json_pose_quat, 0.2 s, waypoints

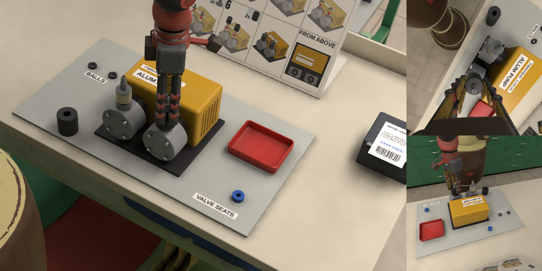R 488 -155 961, 0 0 -100, 81 59 0, 42. Camera -322 -680 1880, 61 33 -72, 55 -83 9
{"arm": {"position": [0.488, -0.155, 0.961], "rotation": [0.000, -0.451, -0.892, 0.000], "gripper": 0.042}}

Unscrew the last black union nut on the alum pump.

{"arm": {"position": [0.487, -0.155, 0.961], "rotation": [0.001, -0.273, -0.962, 0.000], "gripper": 0.033}}
